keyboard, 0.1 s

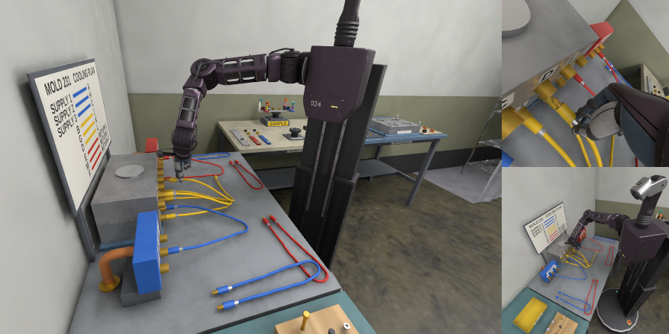R -241 455 799, 6 99 -9, -38 11 92, 4, tips 14 26 106, 22 43 106, 6 42 107, -9 36 47, -18 35 43. Base. Camera 572, 3 44 90, 100 -7 0

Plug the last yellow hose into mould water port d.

> a1 r1 w1 x4
